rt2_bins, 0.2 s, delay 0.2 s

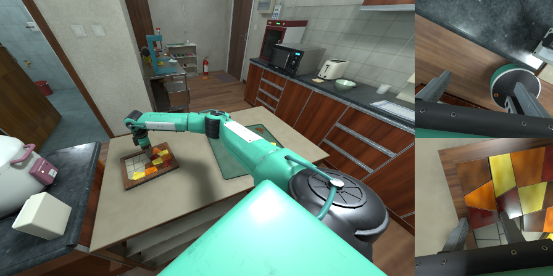R 725 -106 861, 0 0 -100, -99 11 0, 56. L 498 465 1057, 0 0 -100, 0 -100 0, 110. Base. Head -37 42. Camera 122 -49 1429, 59 -45 -67, -61 -79 0

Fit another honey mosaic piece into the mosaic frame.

0 112 109 137 128 128 133 126 128 128 128 128 128 128 0 128 128 128 128 128
